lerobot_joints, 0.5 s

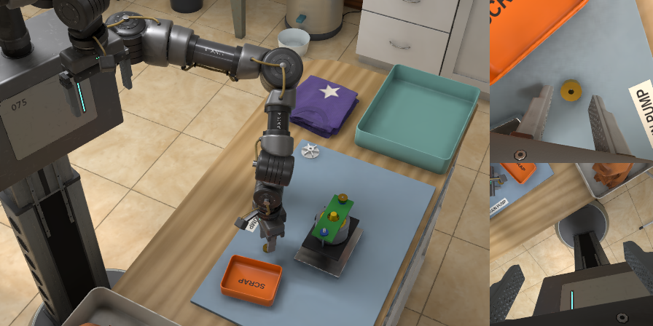R joints 159 -2 -101 96 -60 67 -159, 315 38 1473, 0 0 -100, 0 -100 0, 110. L joints 82 41 -121 94 -54 -9 30, 483 341 894, 0 0 -100, -92 38 0, 40. Torso joints 892. Base. Camera 1213 -418 2281, -51 47 -72, 69 73 -1
{"right_j1.pos": 159.4, "right_j2.pos": -1.8, "right_j3.pos": -100.5, "right_j4.pos": 96.3, "right_j5.pos": -60.3, "right_j6.pos": 67.0, "right_j7.pos": -159.4, "right_grip.pos": 100, "left_j1.pos": 81.9, "left_j2.pos": 41.1, "left_j3.pos": -121.2, "left_j4.pos": 94.1, "left_j5.pos": -53.8, "left_j6.pos": -8.5, "left_j7.pos": 29.5, "left_grip.pos": 37, "t1.pos": 892.1, "forward.pos": 0.0, "left.pos": 0.0, "turn_left.pos": 0.0}

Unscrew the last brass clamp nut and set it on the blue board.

{"right_j1.pos": 159.7, "right_j2.pos": -2.1, "right_j3.pos": -100.9, "right_j4.pos": 95.7, "right_j5.pos": -60.3, "right_j6.pos": 67.4, "right_j7.pos": -159.9, "right_grip.pos": 100, "left_j1.pos": 97.5, "left_j2.pos": 46.4, "left_j3.pos": -123.4, "left_j4.pos": 100.2, "left_j5.pos": -61.6, "left_j6.pos": 0.2, "left_j7.pos": -22.6, "left_grip.pos": 37, "t1.pos": 890.2, "forward.pos": 0.0, "left.pos": 0.0, "turn_left.pos": 0.0}
